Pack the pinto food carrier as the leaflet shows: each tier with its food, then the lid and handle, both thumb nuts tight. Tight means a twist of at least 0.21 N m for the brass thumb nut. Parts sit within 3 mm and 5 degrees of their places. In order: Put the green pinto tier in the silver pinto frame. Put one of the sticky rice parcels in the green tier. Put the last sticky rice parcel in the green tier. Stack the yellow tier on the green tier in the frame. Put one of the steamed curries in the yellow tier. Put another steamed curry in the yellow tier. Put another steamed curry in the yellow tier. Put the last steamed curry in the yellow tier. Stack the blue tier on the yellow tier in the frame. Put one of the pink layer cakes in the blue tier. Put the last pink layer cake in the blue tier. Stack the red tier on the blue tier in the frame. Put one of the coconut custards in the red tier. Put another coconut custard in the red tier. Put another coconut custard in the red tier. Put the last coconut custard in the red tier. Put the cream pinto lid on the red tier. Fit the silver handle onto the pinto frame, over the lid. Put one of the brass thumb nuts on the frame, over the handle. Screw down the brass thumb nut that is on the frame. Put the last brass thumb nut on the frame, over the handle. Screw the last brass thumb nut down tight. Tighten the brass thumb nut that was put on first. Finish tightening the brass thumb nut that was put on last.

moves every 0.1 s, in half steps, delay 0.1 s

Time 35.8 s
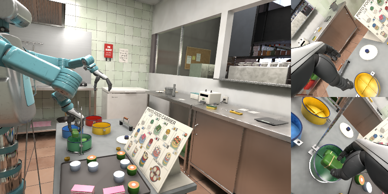C510 R399602492488599493588514545018t515524624i516569625m506544563e419522425 L422544555500600500401500483081t515501624i521405625m504405626e335505588

R500568500e481536505
R500544500t500507499i500493499e488524503
R500522500t500502500i500498500e494512502
R500510500t500499500i500501500
Rt500499500
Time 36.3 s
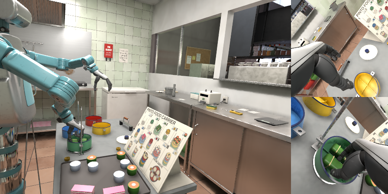C510 R399615492488599494588514545019t515523624i515570625m506544563e415531427 L422544555500600500401500483081t515501624i521405625m504405626e335505588

Rt500499500i500501500
hold
hold
R500464500 L504532507500492500500
R500428500 L509568516500484500500
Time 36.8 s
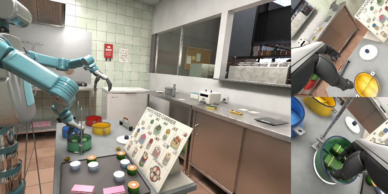C510 R399615492488599494588514545021t515522624i515571625m506544563e415531427 L422544555501600500402501483081t515501624i521405625m504405626e335505588

R502404499m500500502e526448491 L512592520499478498500e499538490
R502392499t500499500i500501500m500499506e528438494 L513602523501476496500e501542487
R500386500m500500506e526436495 L511606526501474496500
R500386500m500500506e522438496 L511608524501474498500
R500386500m500500506e518438497 L513608525503474497500
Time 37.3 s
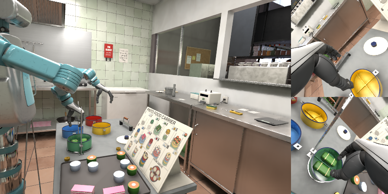C510 R399587492488599494588513545021t515522624i515572625m506544569e421518424 L425570561502600500407502462081t515501624i521405625m504405626e335515585

R500386500e514436498 L513606523503474497500
R500386500m500500502e512434499 L512594522501476496500
R501388498t500499500m500500501e510434497 L509576518501480496500
R512390490498498501500e507436481 L505546511
R525400479498496499500t500498500i500501500e503436466
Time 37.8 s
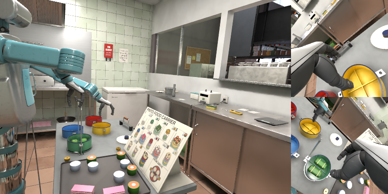C510 R400554491488599494588513545022t515521624i515572625m506543574e425497422 L428595567504600502417504444081t515501624i521405625m504405626e339528576

R547436458495492497500t500499500
R566480438495488495500t500498500i500502500
R580512428494486493500
R582528428493486491500t500498500i500502500
R580534428495486491500
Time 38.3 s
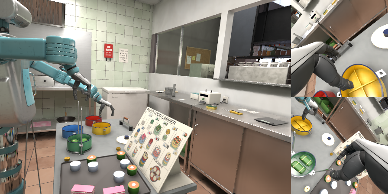C510 R416548477493599489584512553025t515519624i515574625m506543574e424493403 L428595567504600503417505444081t515501624i521405625m504405626e339529576

R578538429496486493500t501498500i500502500e466508406
R578540429496488493500
R578540429495488491500t500498500i500502500 L500500500
R576540429495486491500
R576542429496486493500t500498500i500502500
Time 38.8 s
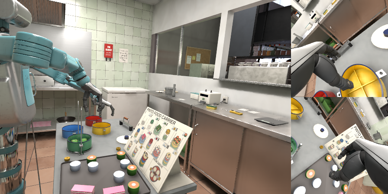C510 R437558458502599484578508562028t515517624i515577625m506543574e415496380 L428595567504600503417505444081t515501624i521405625m504405626e339529576

R578542429496488493500
R578542429495488491500t500498500i500502500
R576542429497486490500
R576542429497486490500t500498500i500502500e485500483
R576540429497488490500t500498500
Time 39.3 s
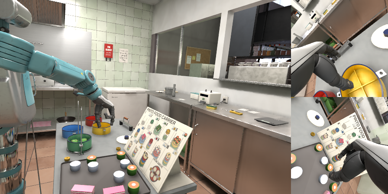C510 R458570439511598482570506571032t515515624i515579625m506543574e407499368 L428595567504600503417505444081t515501624i521405625m504405626e339529576

R578540431497488490500t500498500i500502500
R576544429498486492500t500498500
R576542429498486492500t500498500i500502500
R575540432497488490500
R573542432497488490500t500498500i500502500
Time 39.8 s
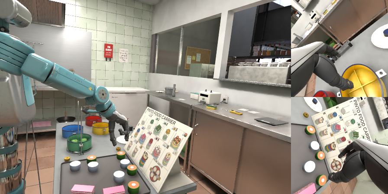C510 R479581421520596482561502579036t515512624i515582625m506543574e407500368 L428595567504600503417505444081t515501624i521405625m504405626e339529576

R568552438497488490500
R560566446498490492500
R536572465498494494500
R515564486
R503538497
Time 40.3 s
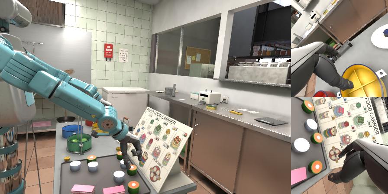C510 R493598408527595482555500584038t515511624i515583625m506543574e411514378 L428595567504600503417505444081t515501624i521405625m504405626e339528576

R498516501
hold
hold
hold
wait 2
L501500502
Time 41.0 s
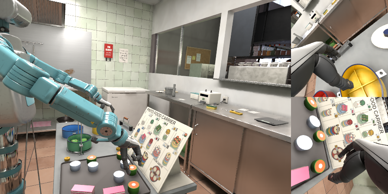C510 R493600408527595482555500584038t515511624i515583625m506543574e410516379 L428595567504600503417505444081t515501624i521405625m504405626e339528576

hold
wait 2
R501504502e496514499 L500504500e496518495
R501518502e488544495 L499518498e487558483
R500536500e482572495 L499536498e482592472
R501546498e481584497 L500548500e482604465
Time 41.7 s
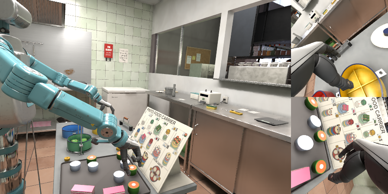C510 R493604408527595482555500584038t515511624i515583625m506543574e408524378 L428599567504600502417505444081t515501624i521405625m504405626e336539573

R502548499500500500500e484582500 L501548502e486600464
R500540500e485576500 L500542500e489592466
R502524499e486564494 L500526500e493582467
Re489540497 Le495554468
hold
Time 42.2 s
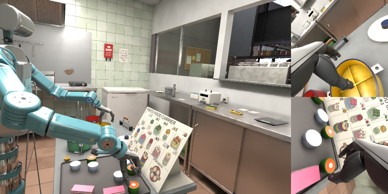C510 R493612408527595482555500584038t515511624i515583625m506543574e404542377 L428607567504600502417505444081t515501624i521405625m504405626e333561564

L500498500
hold
R500502500
L500508500m500501500
L500524500
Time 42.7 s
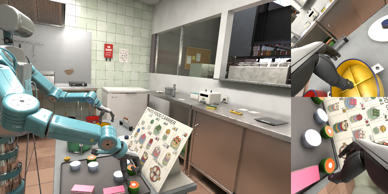C510 R493612408527595482555500584038t515511624i515583625m506543574e404542378 L429607567504600503417505444081t515501624i521405625m504405626e333561563

L499540498t500499500i500501500
L499550498
L499552498t500498500
L498550501500498500500i500501500m500501500
L498540501t500495500i500504500m500503500
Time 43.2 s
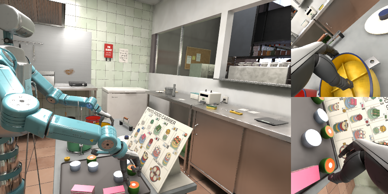C510 R493612408527595482555500584038t515511624i515583625m506543574e404542378 L428618567504600502417505444079t515500624i521406625m504406626e333563560

L500524500t500494500i500505500m500505500
L500510500t500494500i500505500
Lt500498500i500505500m500505500
Lt500499500i500506500m500500499
Lt500497500i500501500
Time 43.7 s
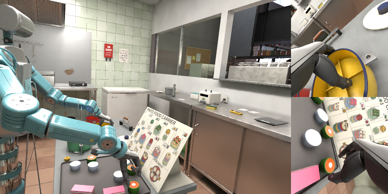C510 R493612408527595482555500584038t515511624i515583625m506543574e404542378 L428623567504600502418505443070t515496624i521412625m504411626e334564558

Lt500486500i500506500m500503499
Lt501475499i500513500m500507500
L500502500502500499500t502470497i499518499m500510499
Lt502472497
Lt502471496i499518498m500511499
hold
Lm501510499
L500494500
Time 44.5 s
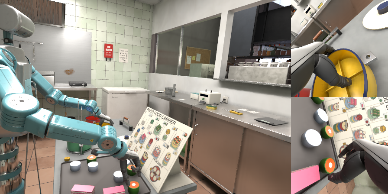C510 R493612408527595482555500584038t515511624i515583625m506543574e404542378 L428623567504600503418504444066t515493624i521414625m503412625e334564558

L500472500
L502444493
L504418478
L508408461
L510410445
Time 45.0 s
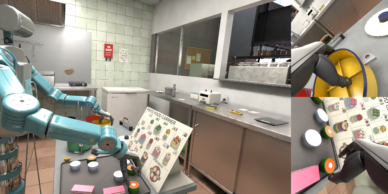C510 R493612408527595482555500584038t515511624i515583625m506543574e404542378 L428613565504600503418505443065t515493624i521414625m504411625e333563560

L512414437e532484489
L512416432e537480486
L512418430499502502500
L512418430
L512418430
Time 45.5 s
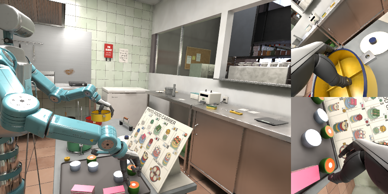C510 R493612408527595482555500584038t515511624i515583625m506543574e404542378 L431590549504600503418505444065t515493624i521414625m504411625e341560557

L509418429
L506420430
L501422427e545464469
L496424424e548450485
L487428423e546440495
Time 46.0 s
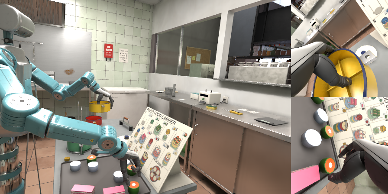C510 R493612408527595482555500584038t515511624i515583625m506543574e404542378 L433567528504600503417505444065t515493624i521414625m504411625e355550547

L479434423e543436497
L466442420e538438494
L455450419500502500500e535428505
L441462423e534402520
L434478433499502502500e529394521
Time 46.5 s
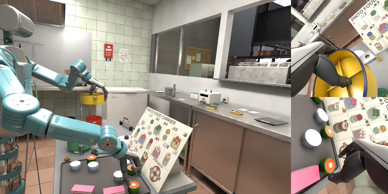C510 R493612408527595482555500584038t515511624i515583625m506543574e404542378 L426553509505600503417506444065t515493624i521414625m504411625e364536547

L439492452e519418509
L454498467e511448501
L477500484e506474498
hold
hold
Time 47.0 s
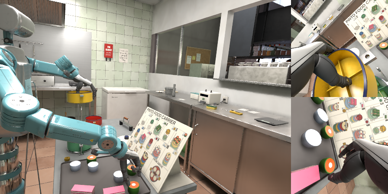C510 R493612408527595482555500584038t515511624i515583625m506543574e404542378 L413550497504600503417505445065t516493624i521414625m504411625e368518550

hold
L500522500501500504500e499498502
L500546500502500506500e499494504
L500556500502500506500e501488504
L500554500503502503500e502482501
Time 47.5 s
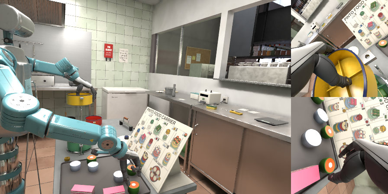C510 R493612408527595482555500584038t515511624i515583625m506543574e404542378 L413555497502600504416504445065t516493624i521414625m504411625e368517550

L500538500e502482499
L499522498e502488499
L500514500e500498500
L500512500e500504500
hold
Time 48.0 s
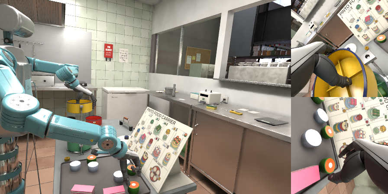C510 R493612408527595482555500584038t515511624i515583625m506543574e404542378 L413565497501600505416503446065t516493624i521414625m504411625e368515550

hold
hold
hold
L500530500
L500564500
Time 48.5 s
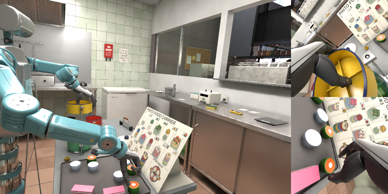C510 R493612408527595482555500584038t515511624i515583625m506543574e404542378 L413566497501600505416503446065t516493624i521414625m504411625e369515550

L500586500e486570495
R500502500t500501500i500499500 L500592500e476596494
R500514500 L498596501e468602490
R499526502t500502500i500498500 L498596501e465592487
R499532502t500504500i500496500 L500594500e463582485
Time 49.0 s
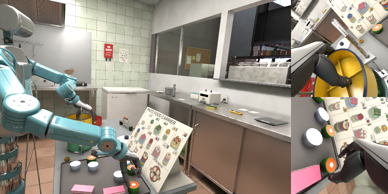C510 R493614408527595482555500584037t515511624i515582625m506543574e404543378 L413589497500600505416503446065t516493624i521414625m504411625e364534549

R500530500t500502500i500498500 L500586500e464572483
R500520500t500504500i500495500 L500562500e472552487
Rt500504500i500495500 L500540500t501478498i499514499m500508499e481532491
Rt500504500i500495500 L500520500t500493500i500505500m500503500e486520494
Rt500504500i500495500 Lt500501500i500499500m500499500e491514496
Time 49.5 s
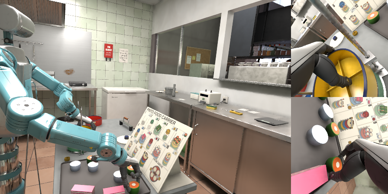C510 R493619408527595482555500584029t515516624i515576625m506543574e405546382 L413607497501600505416503446066t516494624i521414625m504411625e355551544

Rt500501500i500498500 Lt500501500i500499500
Rt501505499i501494499m500500499 L498502501t500501500i500498500m500498500
Rt501509499i501491499m500500497 Lt500502500i500498500m500497500
Rt501510498i501490498 Lt500506500i500495500m500494500
Rt501512498i501489498m500500497 Lt500508500i500493500m500494500
Rm500500497 Lt500507500i500495500m500497500
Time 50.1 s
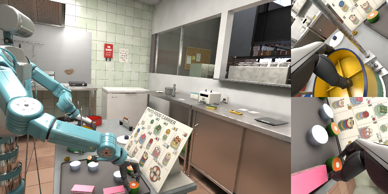C510 R493619408527595482555500584027t515517624i515574625m506544571e405546382 L413607497500600505416503446074t516498624i521410625m504407625e355552544

R500496500t500511499m500500497 L499494498t500502500m501500500
R499472502m500500497 L499468498t500499500
R493446506 L502436499t500498500m500501500
R475426523500498500500m500500497 L501410502
R455424546500496500500 L500398500e524460510
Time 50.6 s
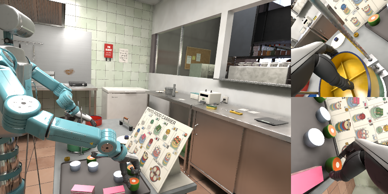C510 R492612409527594482555500584027t515517624i515574625m506544567e403540375 L413598497501600505416503446082t516502624i521405625m504405625e357548546

R440430562500496500500m500500497 L500392500t499499500e532442510
R433442572501494502500 L500390500e539418514
R431446575501494502500 L500390500e541400514
R431448575502494501500m500501499 L500392500e537390513
R431446575 L497392505e527384515
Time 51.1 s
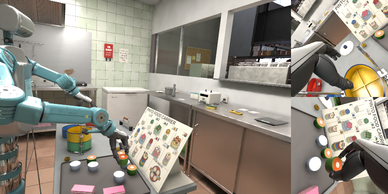C510 R477596424528594483551501586027t515517624i515574625m506544564e400533367 L413572497501600505416503446081t515501624i521405625m504405625e365532549

R430446575501496502500 L492396515e513384525
R431446573500494500500 L476422540e494396545
R431446575500494500500 L461456563498502501500e473416568
R431446575501494502500 L452504575e459464584
R431448575501494502500 L453542577498502501500e453510584
